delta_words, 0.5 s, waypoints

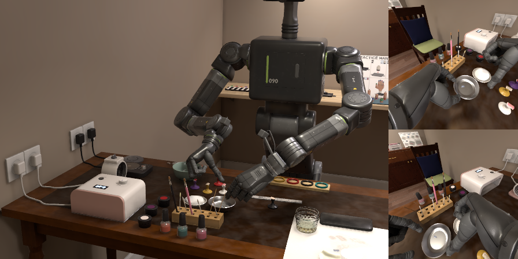R 32 574 1393, 19 76 -62, -95 -2 -32, 46, tips -3 -22 116, 19 35 73, 6 44 74, -10 40 66, -21 39 59. L 131 596 1340, -37 82 44, 77 0 64, 22, tips 13 -21 124, 18 -73 128, 7 -43 74, -10 -41 63, -21 -39 59. Base. Camera 662, 0 28 96, 100 0 0

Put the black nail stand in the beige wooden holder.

R right 48 up 15 away 81 tipaway 5 ccw 32 tipleft 5 open 1t500500500i500500501m500500500r500500500l500500500 L right 82 up 6 away 11 tipnear 3 cw 3 tipright 3 close 2t502499500i498501498m500500500r500500502l500500500 B500500500
